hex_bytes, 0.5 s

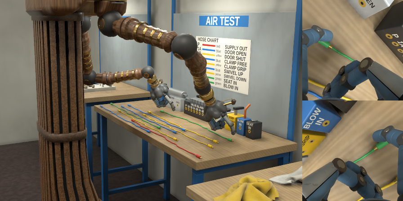R 393 579 2078, 47 85 24, -75 53 -39, 0, tips 0 35 114, 65 1 179, 0 -8 138, -65 0 179. L 114 577 2614, 47 85 25, 75 -53 39, 0, tips 0 -35 114, 65 0 179, 0 8 139, -64 0 179. Base. Camera 628, 0 20 98, 100 0 0

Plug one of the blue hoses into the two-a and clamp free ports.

7B87E47567CE8638B4FFF80080080080080080080080080080080080086A811758838850766FFF800800800800800800800800800800800800800800800
